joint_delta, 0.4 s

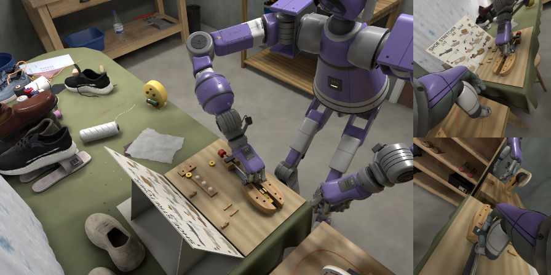R joints 115 43 -115 106 91 -26 -20, 456 -48 777, 2 4 -100, 23 97 5, 6, tips 18 32 107, 18 61 108, 7 45 63, -10 43 56. L joints 69 66 -42 117 79 -61 -10, 471 213 870, 0 0 -100, -64 76 0, 42, tips 15 -18 124, 24 -75 126, 6 -75 125, -10 -40 66. Torso joints 373. Base. Camera 1008 325 1595, -50 -53 -68, -67 74 -8

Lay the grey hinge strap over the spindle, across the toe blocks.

R505502502505500496504507t500495500i500506500m500500501r500500500 L500500500500500500500501t500500500i500500500m500500500r500500499 B500500500
